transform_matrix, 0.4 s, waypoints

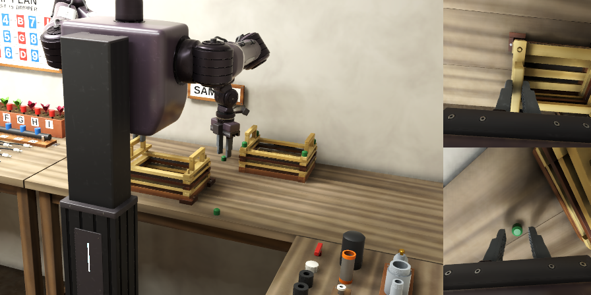R 589 -78 832, 0 0 -100, -49 -87 0, 37. L 297 110 947, 0 0 -100, 2 -100 0, 15. Base. Camera -1244 -744 1535, 89 33 -33, 36 -93 4
right matrix: 0.874 -0.486 -0.002 0.589 -0.486 -0.874 -0.002 -0.078 -0.001 0.003 -1.000 0.832; gripper: 0.037
left matrix: 1.000 0.018 0.000 0.297 0.018 -1.000 0.000 0.110 0.000 0.000 -1.000 0.947; gripper: 0.015
base: 0.000 0.000 0.000

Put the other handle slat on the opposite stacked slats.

right matrix: 0.879 -0.476 -0.004 0.589 -0.476 -0.879 0.000 -0.078 -0.004 0.002 -1.000 0.815; gripper: 0.000
left matrix: 1.000 0.013 -0.004 0.296 0.013 -1.000 0.007 0.109 -0.004 -0.007 -1.000 0.936; gripper: 0.032
base: 0.001 0.000 0.000
